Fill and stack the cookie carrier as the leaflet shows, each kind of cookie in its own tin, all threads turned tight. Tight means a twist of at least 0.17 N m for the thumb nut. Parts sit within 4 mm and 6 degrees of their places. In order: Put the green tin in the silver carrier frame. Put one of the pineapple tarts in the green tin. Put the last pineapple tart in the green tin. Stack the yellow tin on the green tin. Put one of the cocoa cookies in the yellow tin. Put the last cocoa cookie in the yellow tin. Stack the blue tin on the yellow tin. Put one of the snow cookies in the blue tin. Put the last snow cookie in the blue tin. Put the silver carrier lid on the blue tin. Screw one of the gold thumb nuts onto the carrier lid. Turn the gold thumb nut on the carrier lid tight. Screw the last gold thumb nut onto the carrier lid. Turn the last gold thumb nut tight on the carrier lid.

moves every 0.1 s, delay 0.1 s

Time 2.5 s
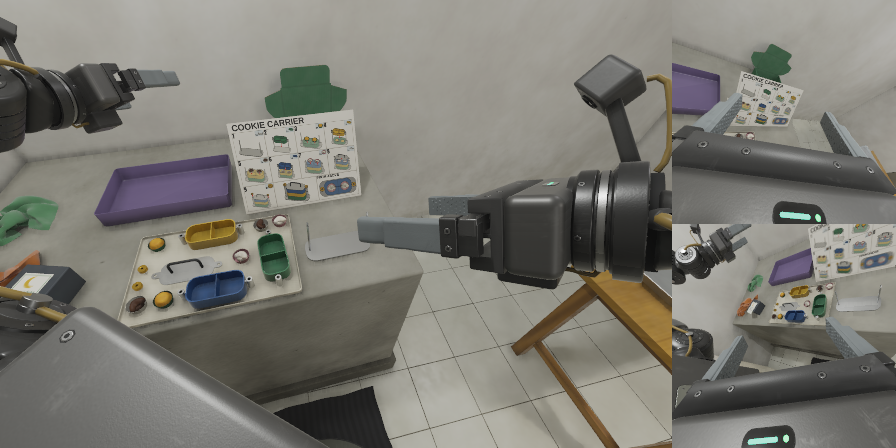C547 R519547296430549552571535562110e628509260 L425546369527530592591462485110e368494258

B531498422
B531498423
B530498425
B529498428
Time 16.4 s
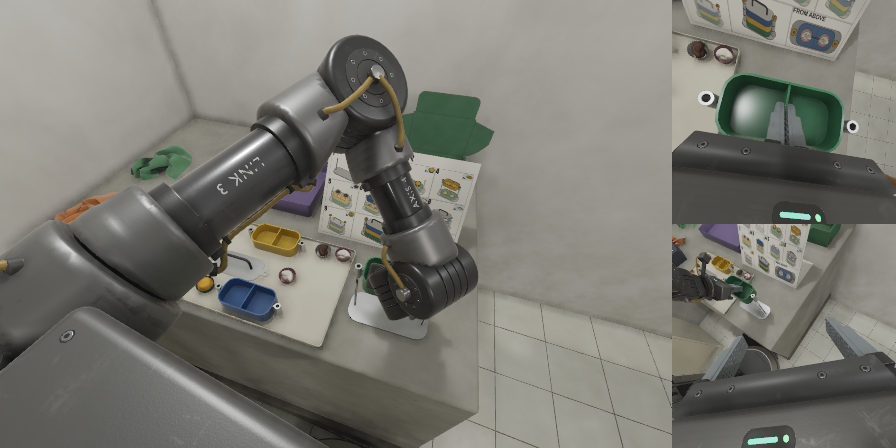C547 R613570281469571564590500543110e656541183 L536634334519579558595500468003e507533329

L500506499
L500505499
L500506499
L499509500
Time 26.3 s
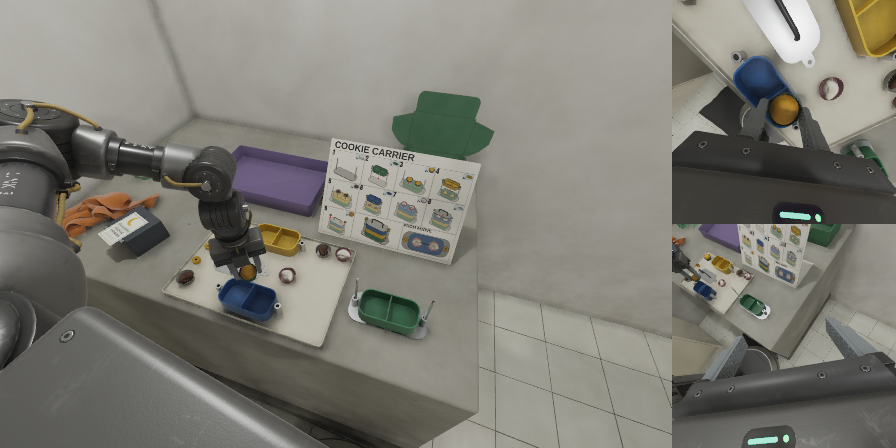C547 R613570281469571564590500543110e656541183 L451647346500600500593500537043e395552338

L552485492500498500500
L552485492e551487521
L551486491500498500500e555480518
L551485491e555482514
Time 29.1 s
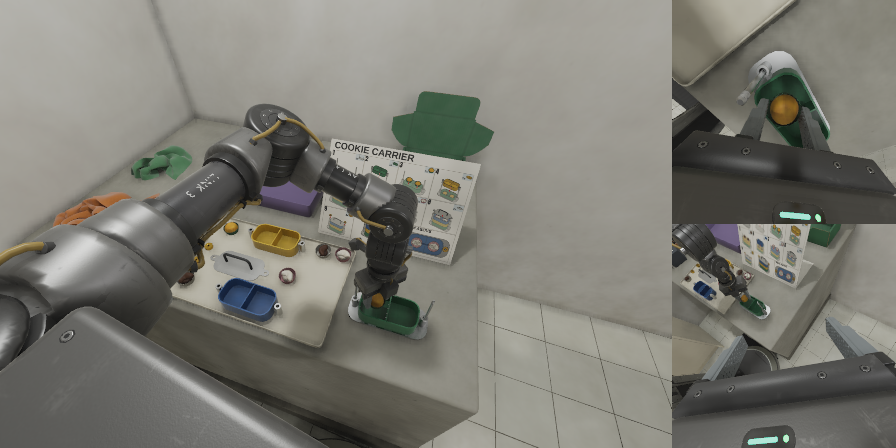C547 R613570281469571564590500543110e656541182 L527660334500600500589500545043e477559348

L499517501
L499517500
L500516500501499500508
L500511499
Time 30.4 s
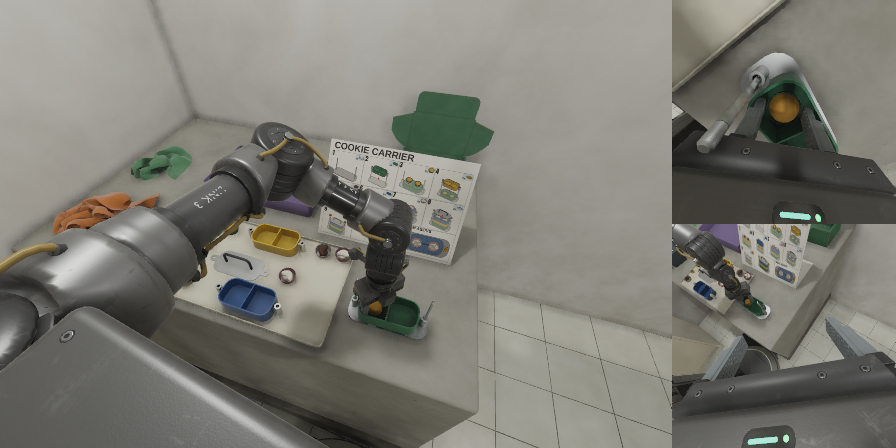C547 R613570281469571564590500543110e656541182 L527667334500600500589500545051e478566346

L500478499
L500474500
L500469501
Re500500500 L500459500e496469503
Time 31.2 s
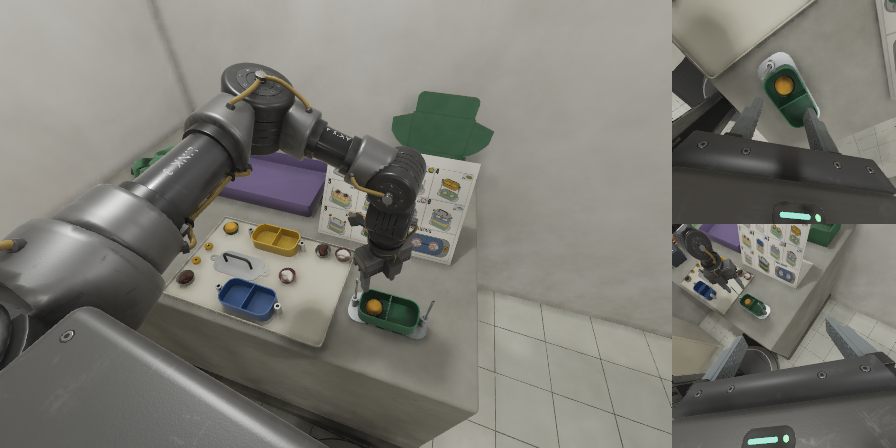C547 R613570281469571564590500543110e656541182 L526638335500600501590499544058e473545349

L462488524499514501500
L456502528500516501500
L455510529500517500500
L455513528500517500500
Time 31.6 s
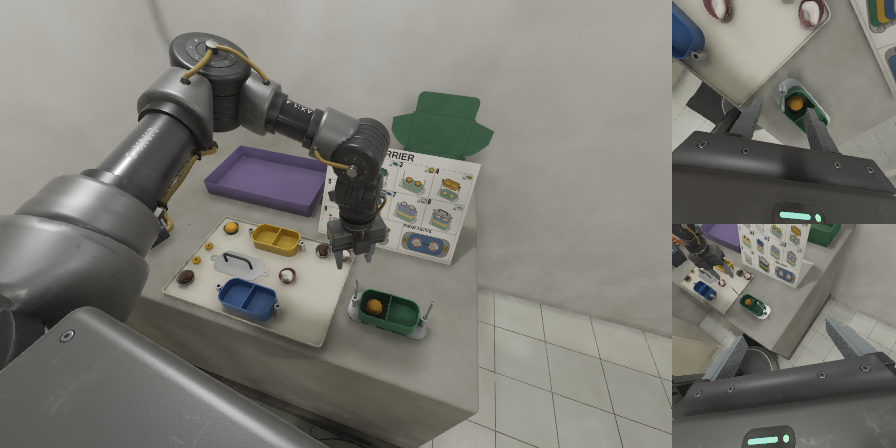C547 R613570281469571564590500543110e656541182 L510633345500600500597500525058e459537352

L456513528500516500500
L457512528500516500500
L456513528500517500500e463503498
L456513527500517500500e465503497
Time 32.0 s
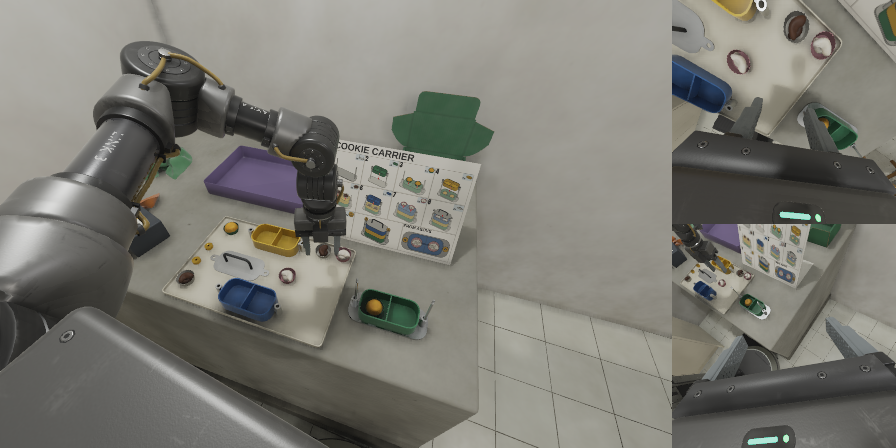C547 R613570281469571564590500543110e656541182 L492639357500600500600500501058e440540353

L456513528500517500500e468503496
L456513528501517500500e470505495
L457513528501517500500e469509494
L457512528500517500500e471512494
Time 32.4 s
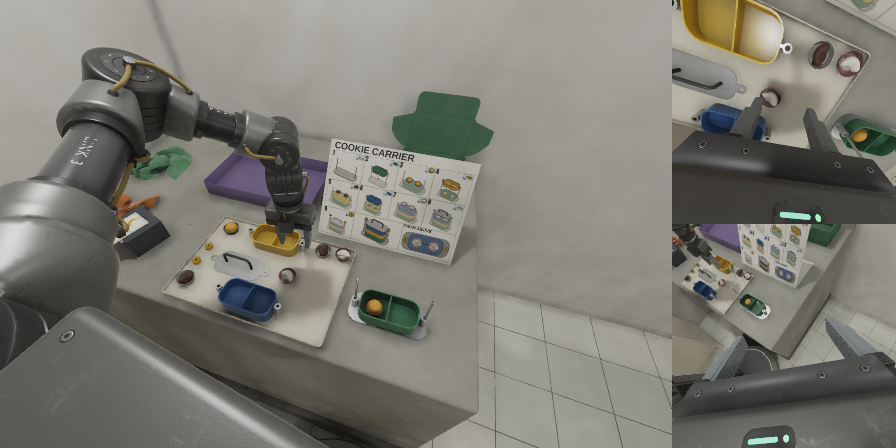C547 R613570281469571564590500543110e656541182 L474644369500600500597500476058e427541351

L456512528500517500500e472515493
L455513528501518500500
L455513528501518500500e479513494
L457512528500518500500e486511497
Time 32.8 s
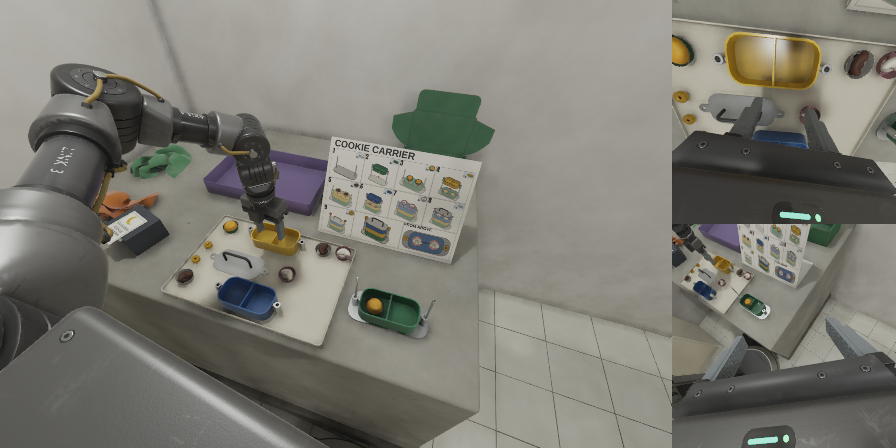C547 R613569281469571564590500543110e656540183 L455648380500600500588500453058e416545348

L456513528500518501500e493511497
L456514528501518501500e494514498
L457512528501518500500e495517498
L456513528500518500500e502519500
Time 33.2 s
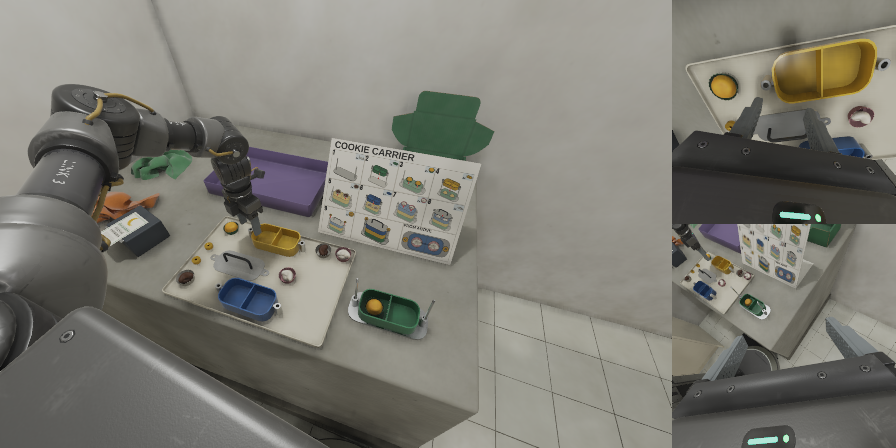C547 R613570281469571564590500543110e656541182 L437655392500600500573500432058e411552347

L457513527500518500500e510519502
L464510524501515500500e513518503
L473507518501511500500e514516503
L485505510501507501500
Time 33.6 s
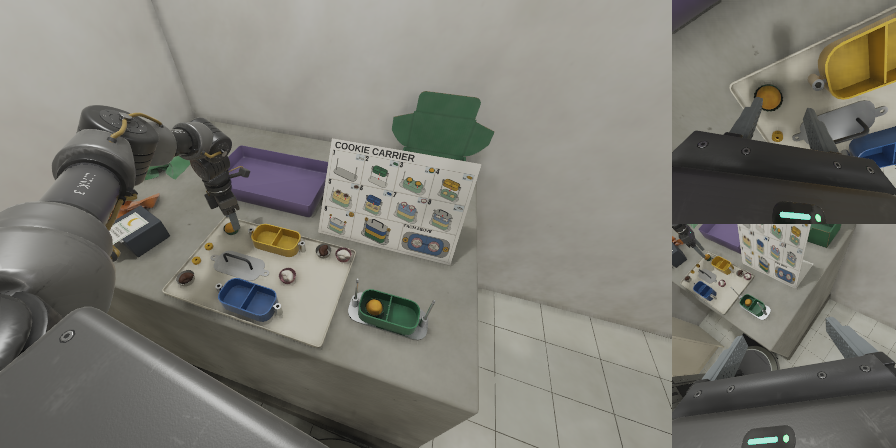C547 R613570281469571564590500543110e656541182 L420660402500600500556499417058e415560347

L495502504
hold
L500500499500500500500
hold
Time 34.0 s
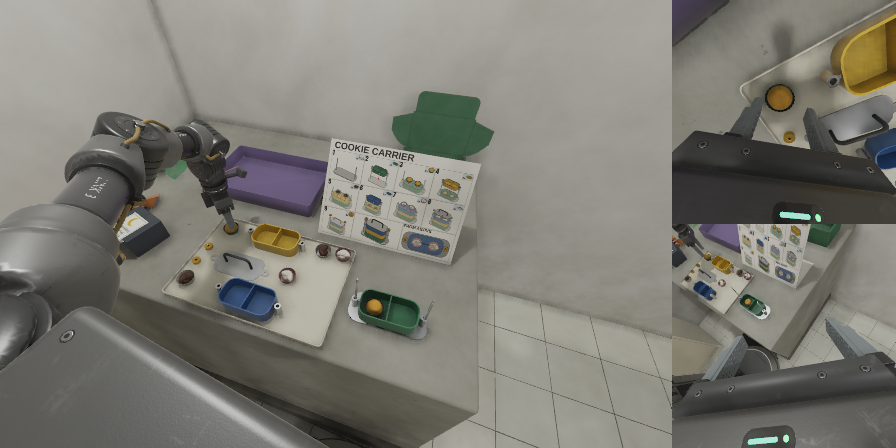C547 R613570281469571564590500543110e656541182 L418661404500600500552500415058e417562348

L499506501
L497516503
L496523503
L498524503
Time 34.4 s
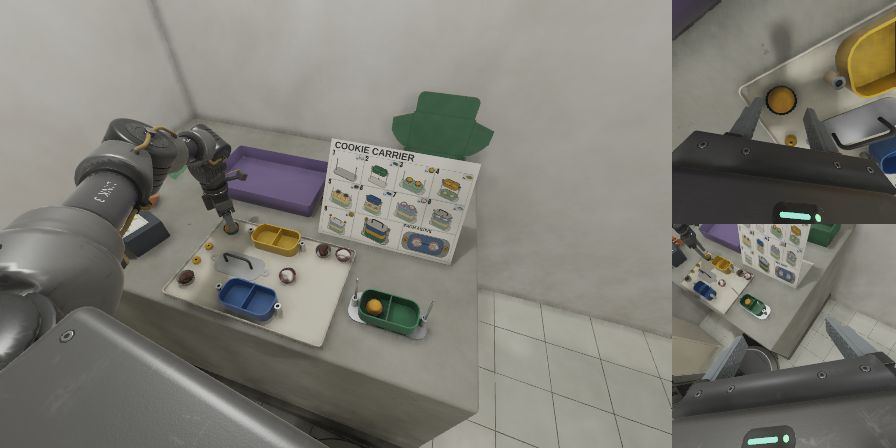C547 R613570281469571564590500543110e656541182 L417665405500600500552500415058e419565348

L499519501
L500509500
hold
hold
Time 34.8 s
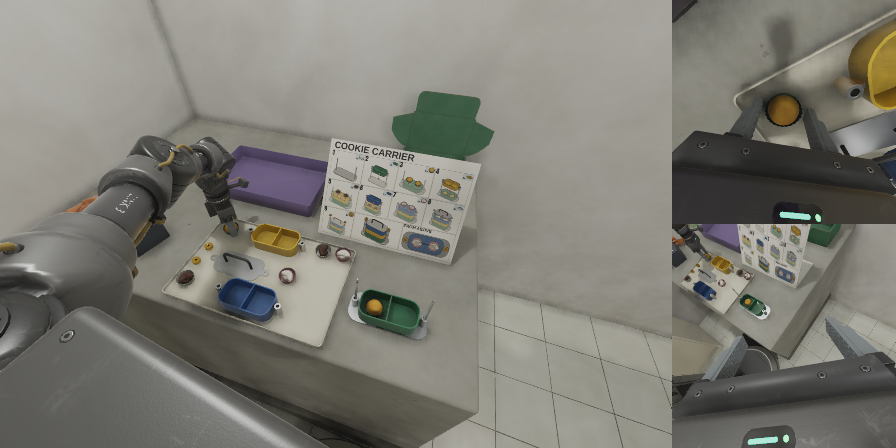C547 R613570281469571564590500543110e656541182 L417671405500600500552500415058e425573348

L500500500500500500496
hold
L500500500500500500496
hold
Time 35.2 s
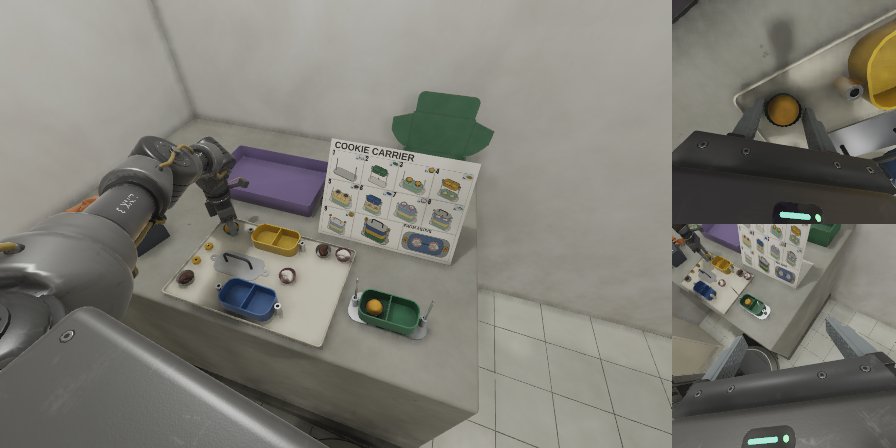C547 R613570281469571564590500543110e656541182 L417671405500600500552500414050e425573348

L500500499500500500496
L500500499
L500500500500500500496
hold
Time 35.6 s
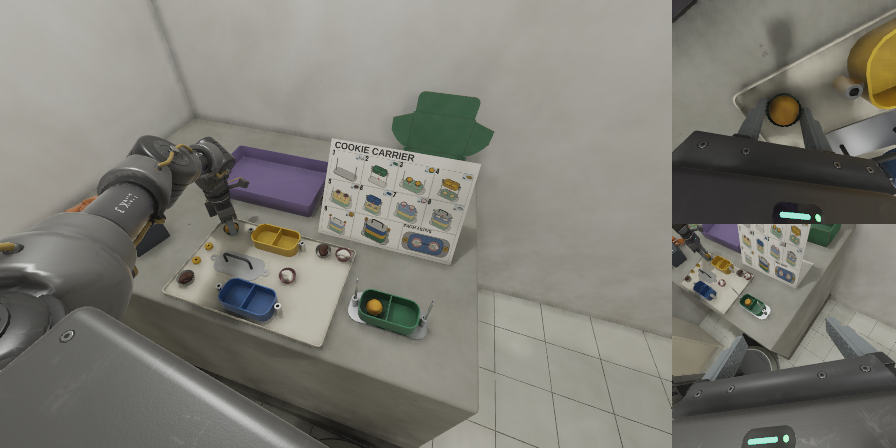C547 R613570281469571564590500543110e656541182 L417671405500600500552500414046e425573348

hold
L500500500500500500497
hold
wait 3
L500491500
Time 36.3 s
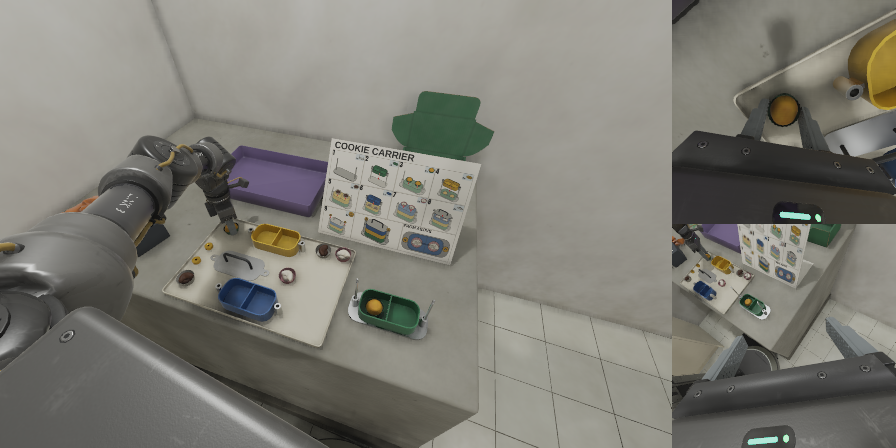C547 R613570281469571564590500543110e656541182 L417671405500600500552500415042e425573348

hold
L499494500
hold
hold
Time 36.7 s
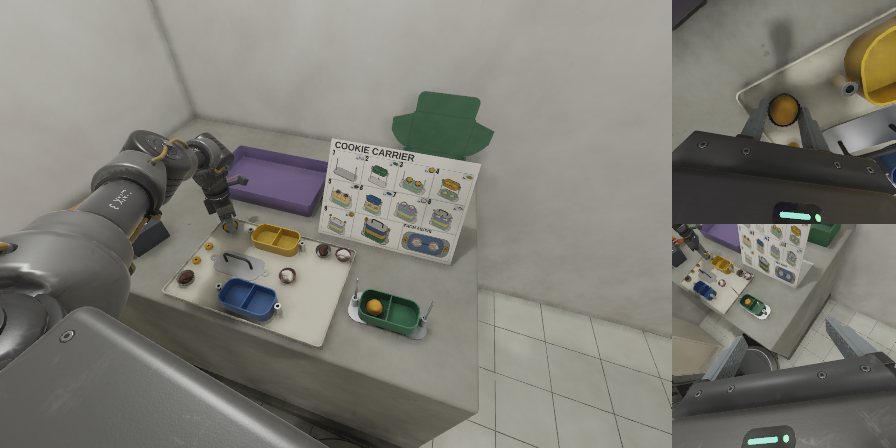C547 R613570281469571564590500543110e656541182 L417669405500600500552500414042e423571348

L500498500
L500486500
L502474499
L515470494
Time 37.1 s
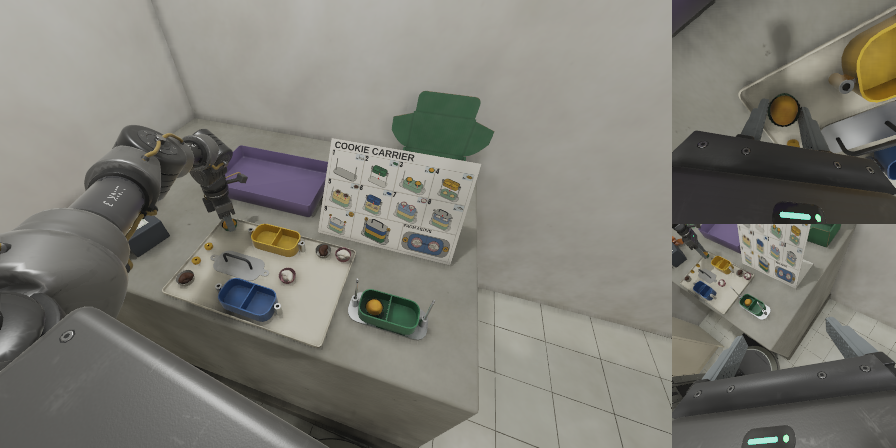C547 R613570281469571564590500543110e656541182 L417665405500600500552500415042e422568348

L530473487
L543483483500501500500
L549493481
L552499480499501500500
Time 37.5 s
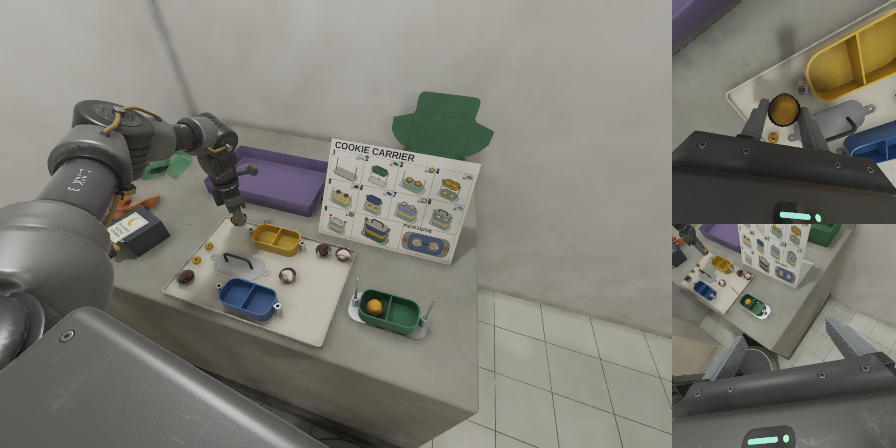C547 R613570281469571564590500543110e656541183 L430656400500600501551501414042e414557348

L552500480
L552500479
L552499479500501500500
L552499478
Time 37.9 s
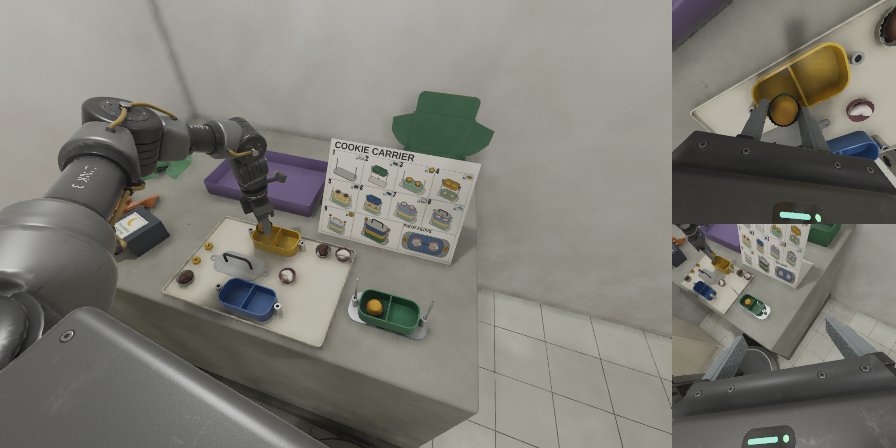C547 R613570281469571564590500543110e656541182 L452656391500600500551500414042e418557349

L551499477
L550500476500501499500
L550500475e528500506
L548500474499501500500
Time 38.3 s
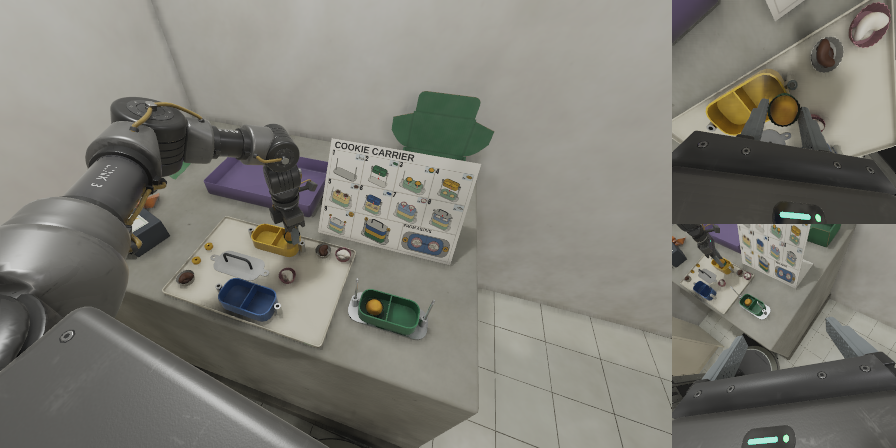C547 R613570281469571564590500543110e656541182 L473656382500600501549501413042e427557351

L549499472
L548499470500501500500
L546499470
L545499469500501500500
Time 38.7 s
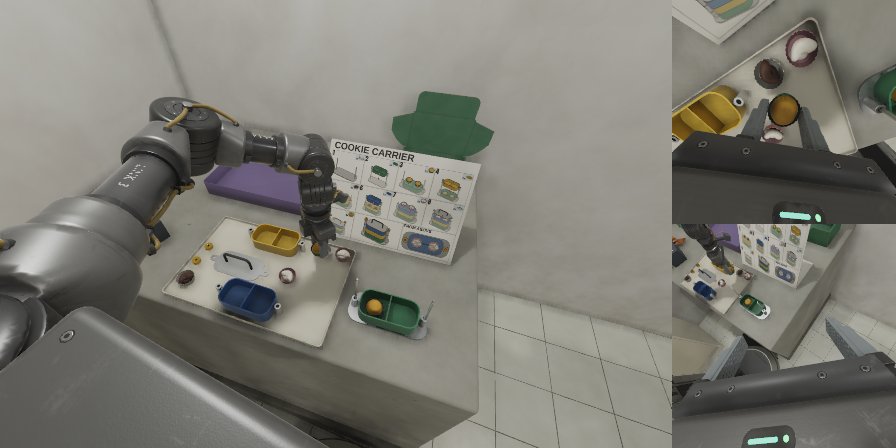C547 R613570281469571564590500543110e656541182 L493656370500600501548501412042e440558353

L545499468
L544499466
L544499464500501499500
L543500464
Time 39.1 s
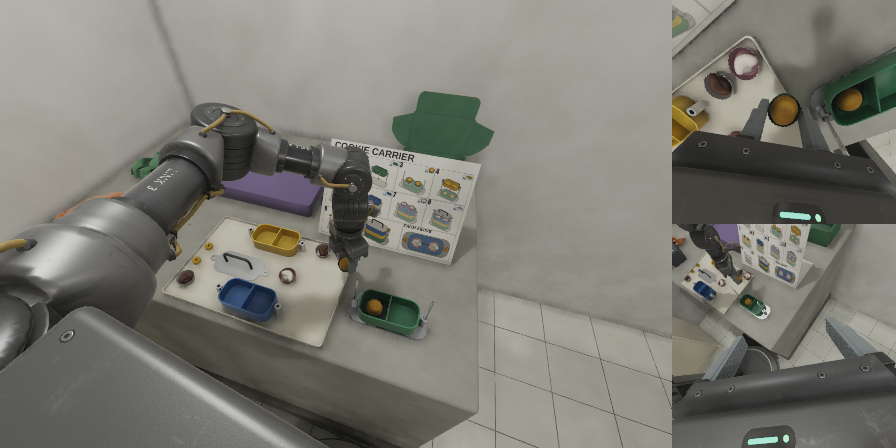C547 R613570281469571564590500543110e656541182 L512655356500600500548501412042e456560352

L543500464500501500500
L542499464
L542499464499501500500e544494487
L542499464e547490484
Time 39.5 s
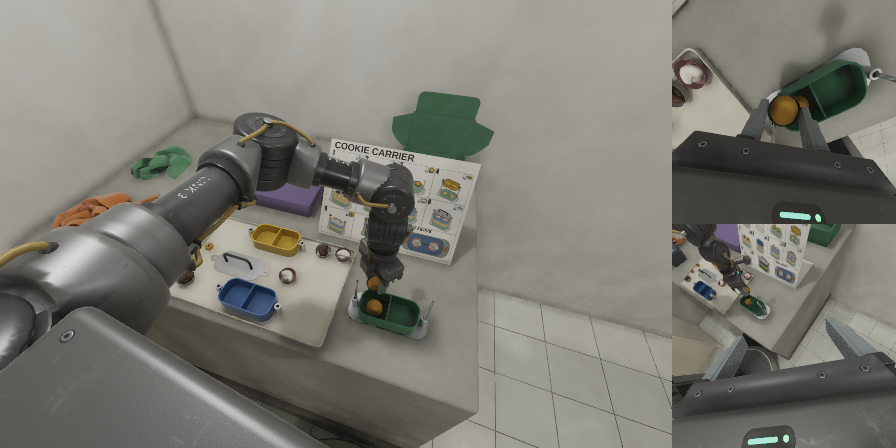C547 R613570281469571564590500543110e656541182 L530655341500600500547500411042e472563349

L540500466500501500500
L529506475
L515513487
L505510496
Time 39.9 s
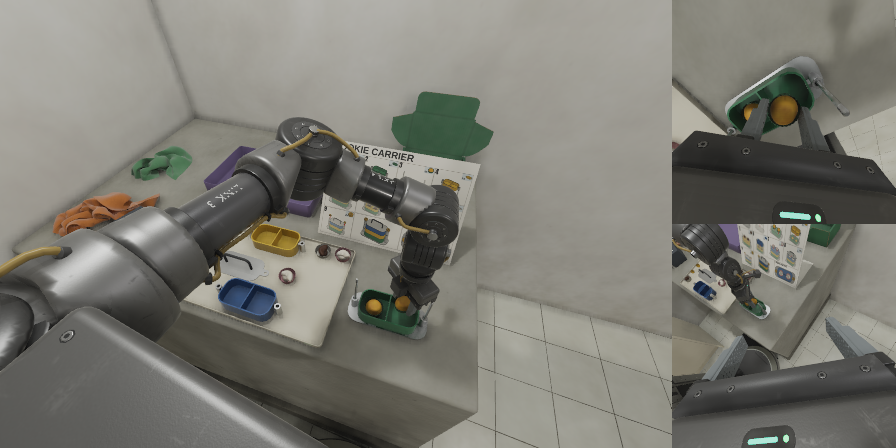C547 R613571281469571564590500543110e655541183 L544657330500600500546500411042e489562342

hold
hold
hold
hold
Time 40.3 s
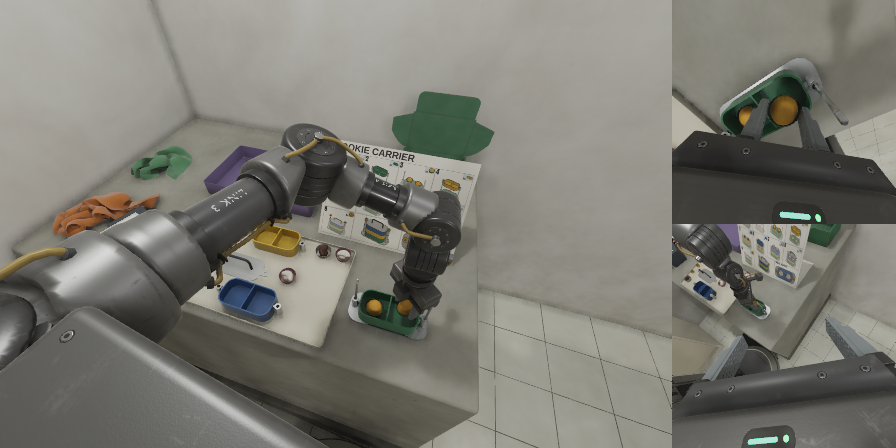C547 R613570281469571564590500543110e656541182 L545659329500600500546500411042e492563340

L499507499
L499514499
L499518500500501500500
L500517500
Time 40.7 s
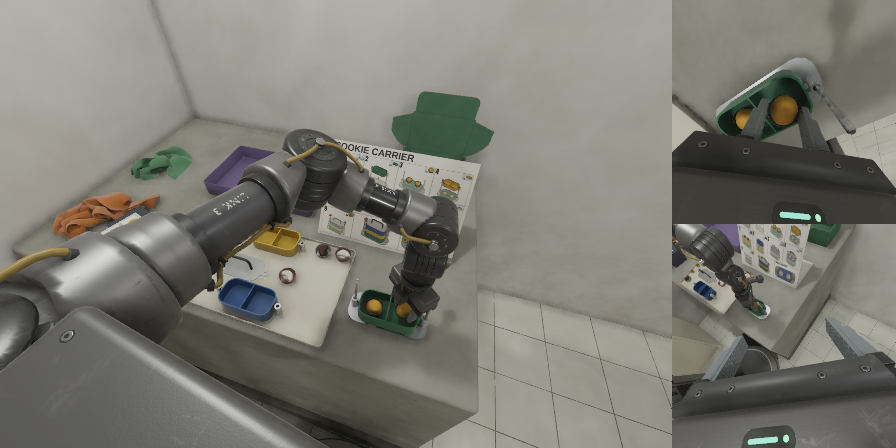C547 R613570281469571564590500543110e656541182 L545662329500600500546500411042e492565340

L500517499
L500516499500500500509
L500511500
hold
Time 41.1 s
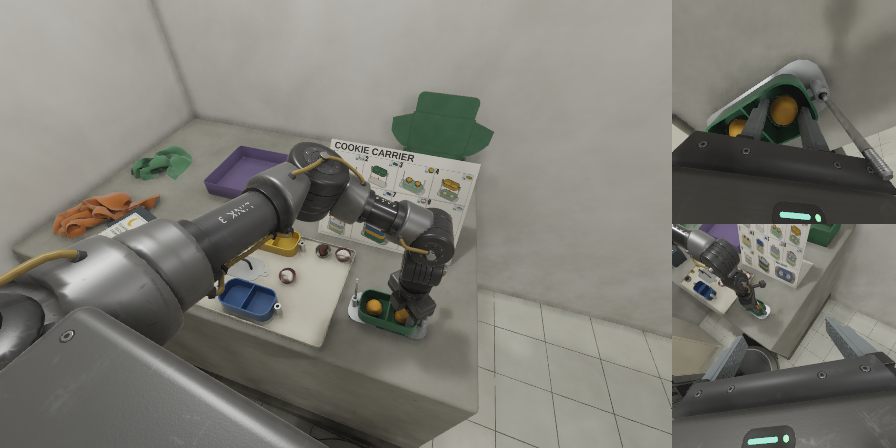C547 R613571281469571564590500543110e656541182 L545669328500600500545500411042e492570339

hold
hold
hold
L500491500
L500483500
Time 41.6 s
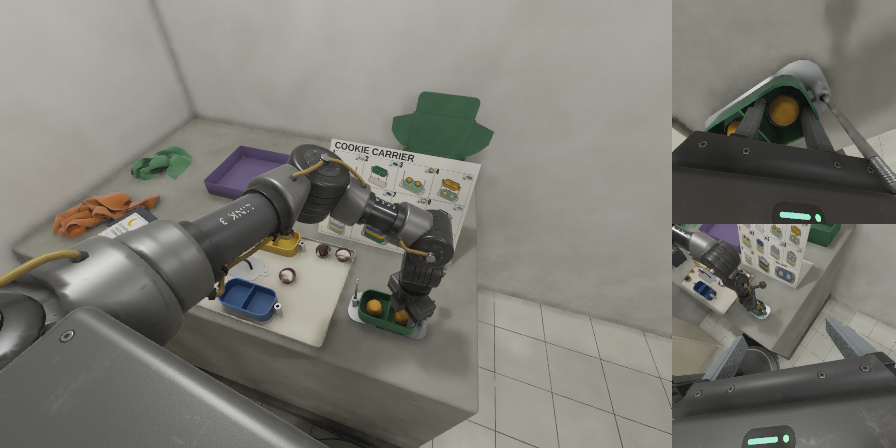C547 R613570281469571564590500543110e656541182 L545670328500600500545500411051e493571338

L500478500
L499478500
L499474500
L499470500500500500500
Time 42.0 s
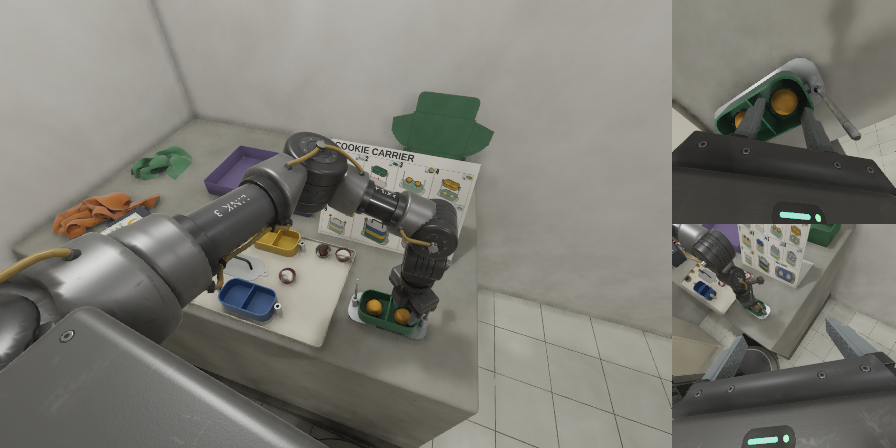C547 R613570281469571564590500543110e656541182 L545662329500600500545500411051e492566340

L498461502501499499500e497464506
L494455505501498499496e492457508
L481464514503495497500e475466514
L468480523505492495496
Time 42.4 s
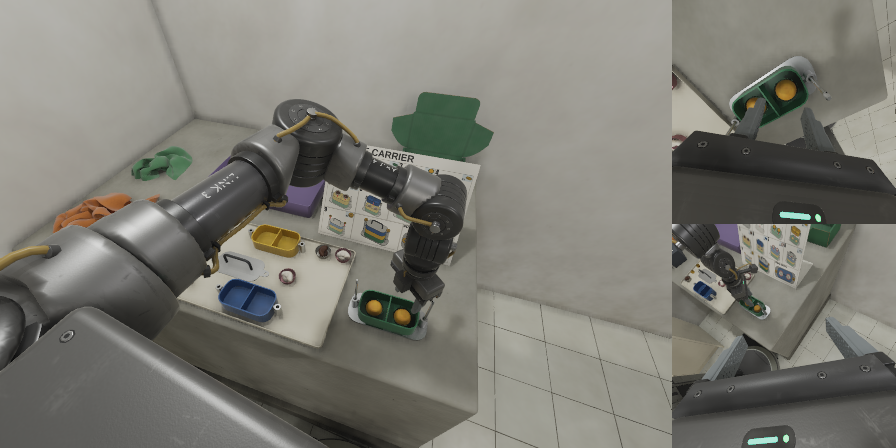C547 R613571281469571564590500543110e656541182 L544646329501600501546501411051e489553343

L460495530507491494496
L456506532507490494500
L456510532507489494496
L458510531508489493496
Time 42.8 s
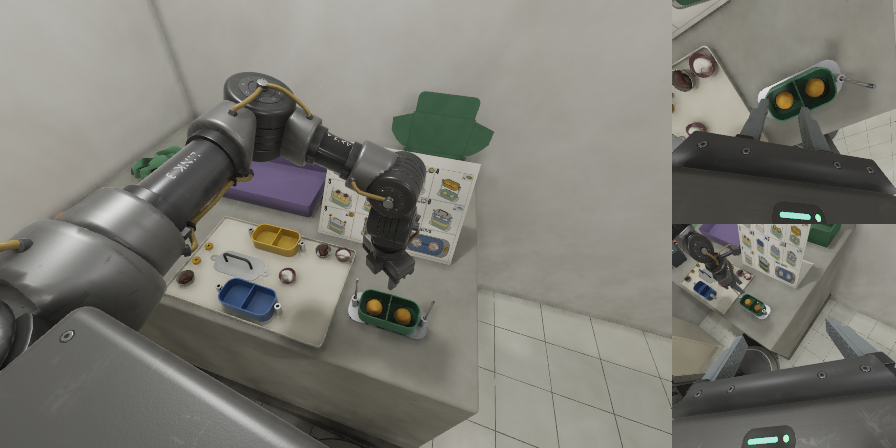C547 R613570281469571564590500543110e656541182 L529642340509599511557504418043e471549350

L459510530508490493500
L458509530508490493496
L457510531508490494500e447509501
L457510531508490493496e446508497
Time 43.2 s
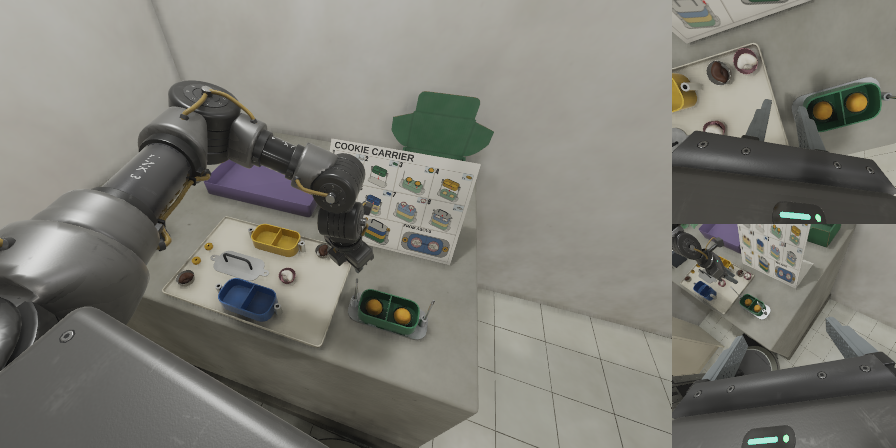C547 R613570281469571564590500543110e656541182 L511646354516596524570506428035e447553353

L457509532508489493500
L457509531508489493495
L458508530508490493500
L456509531508490493500
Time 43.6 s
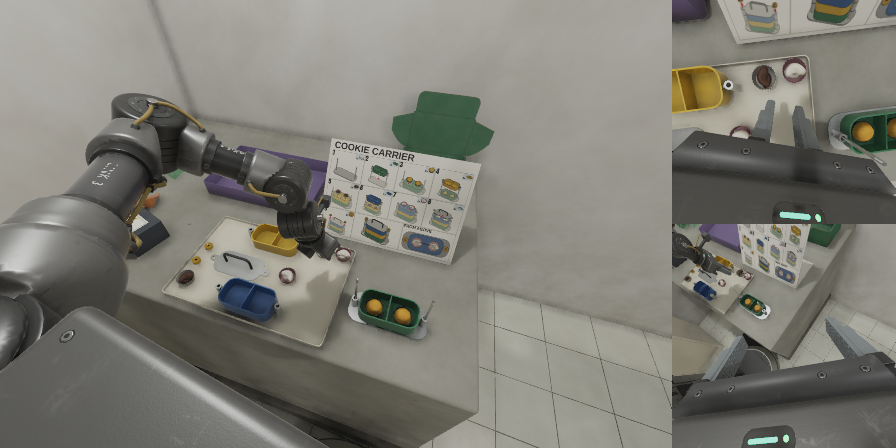C547 R613570281469571564590500543110e656541182 L493650366520591537580506441026e425557351

L457509531508490493500e451510481
L457509531508490493500e457508480
L457508532508489493500
L457508531508490493500
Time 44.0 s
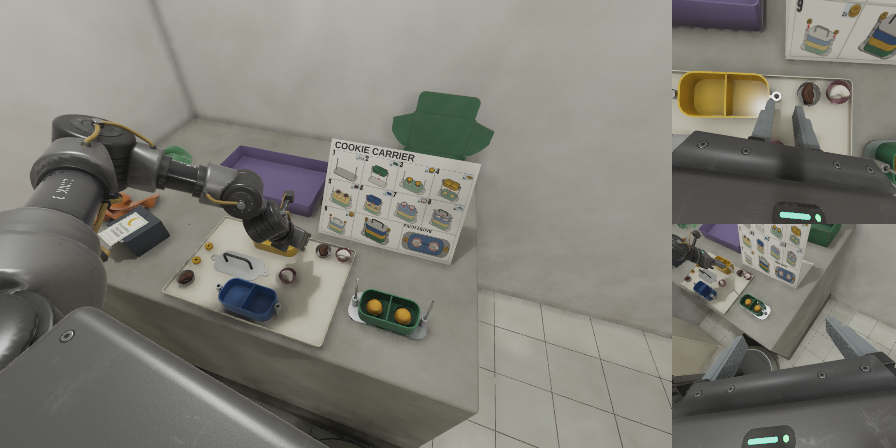C547 R613570281469571564590500543110e656541182 L475654380522584550589504454026e405561343

L463507526507491494500
L472505520505493495500
L485503512
L495501505502499499500
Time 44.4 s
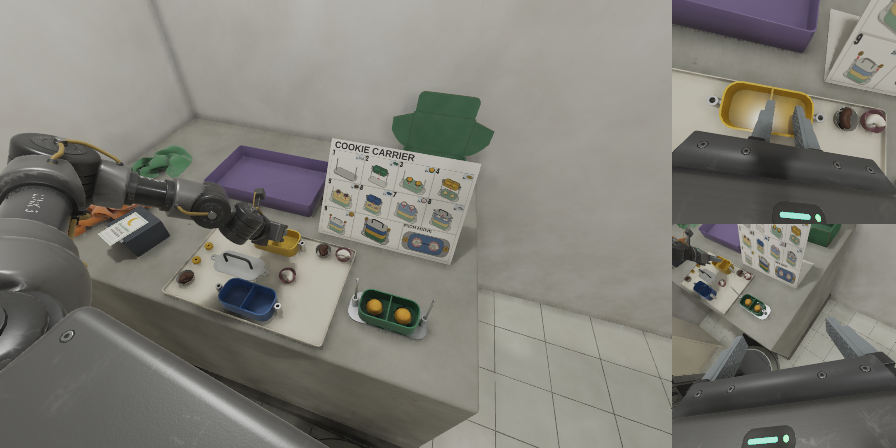C547 R613570281469571564590500543110e656541182 L460657390521577560594500466026e394565336

L501500500
hold
hold
L498506502
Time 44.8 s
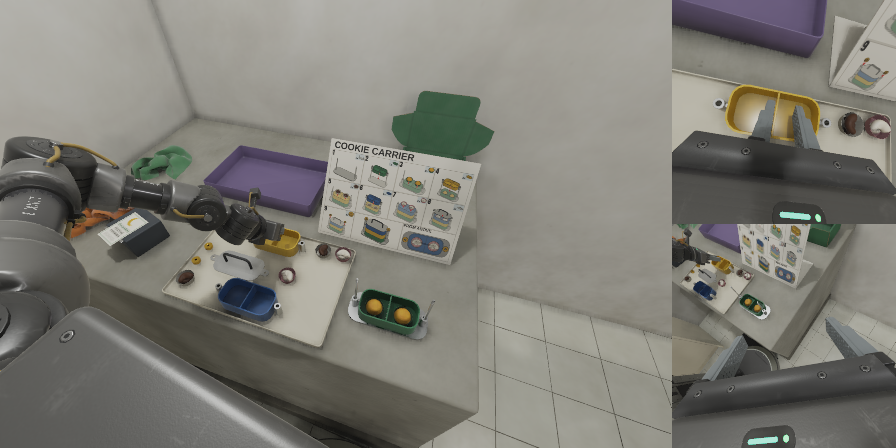C547 R613570281469571564590500543110e656541182 L458657392521576562594500467026e392565335

L497513505500499500500
L497519505
L498521504500499500500
L498522501
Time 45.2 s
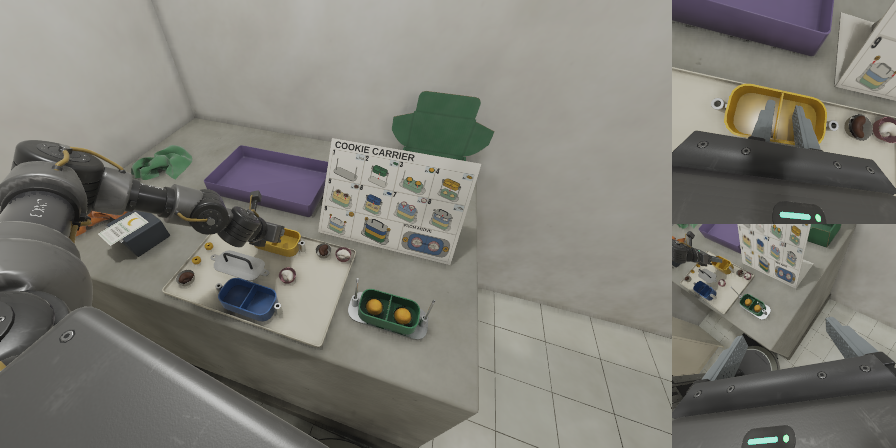C547 R613570281469571564590500543110e656541182 L458662393521576562595500468026e394568336

L500519500e509510503
L500511500e507505503
hold
hold
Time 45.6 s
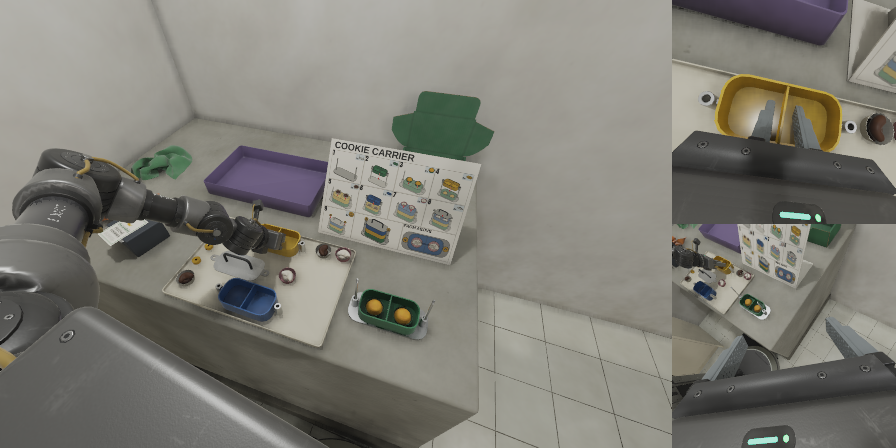C547 R613570281469571564590500543110e656541182 L457669394520576562595500469026e397572337

L500500499500500500474
hold
L499500500
hold
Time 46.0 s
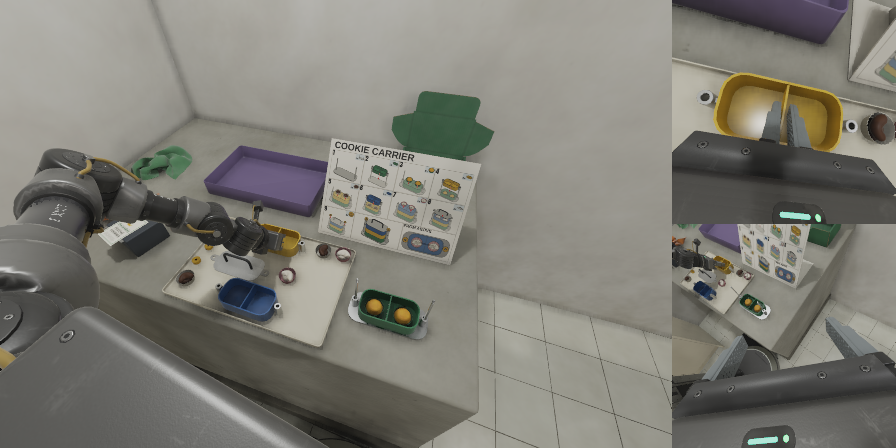C547 R613570281469571564590500543110e656541182 L457669393520576562595500469004e397572337

hold
hold
L500487500
L501473499
L505460496
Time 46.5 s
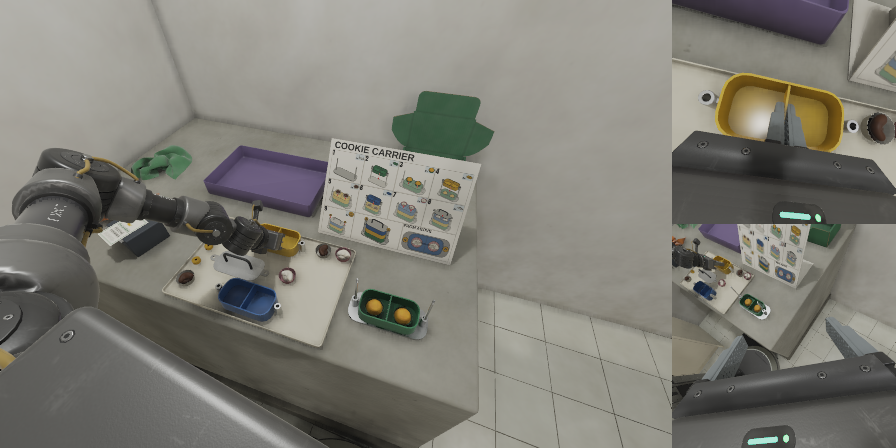C547 R613570281469571564590500543110e656541182 L457668393520576562595500468003e396571336

L511455491
L523462483
L533473476e515487512
L540481471e526493517
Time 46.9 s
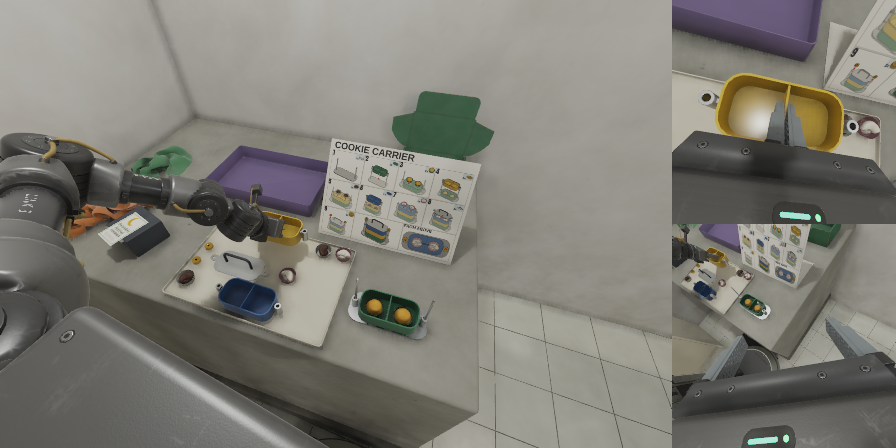C547 R613570281469571564590500543110e656541182 L462651390521576562595500469003e393563336

L542484470e534497519
L543486469499500500500e542496523
L543486468e553494525
L543485468e565492525
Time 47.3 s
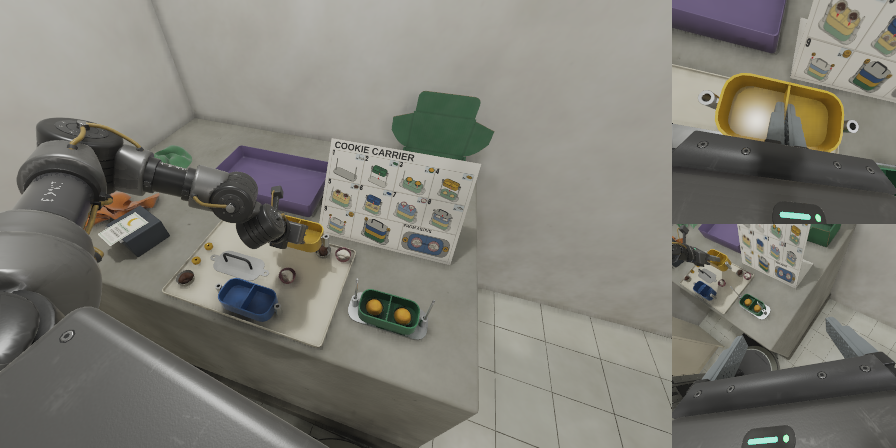C547 R613570281469571564590500543110e656541182 L478644377521576562595500468003e405561343

L542485469e576489521
L543485470e588480519
L543485469e602465510
L542485469e607456498
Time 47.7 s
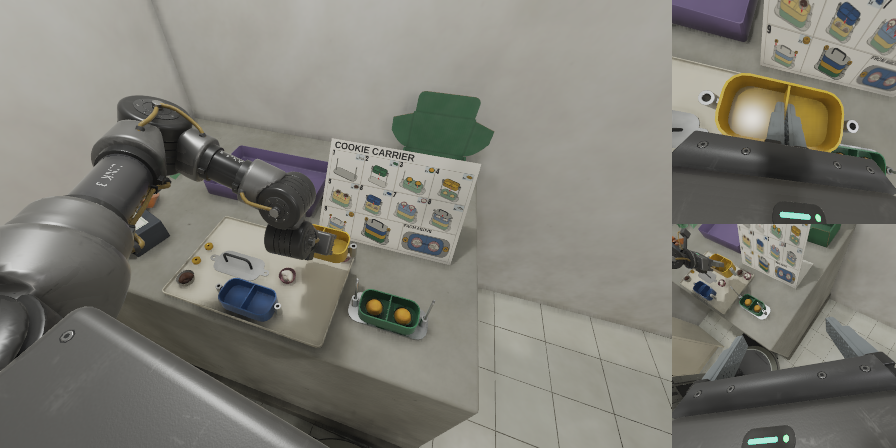C547 R613570281470571564590500543110e656541182 L495638364521576561595499468003e434556352

L542484469e607453484
L541485468e600453471
L540485468e592455459
L540485469e576463456
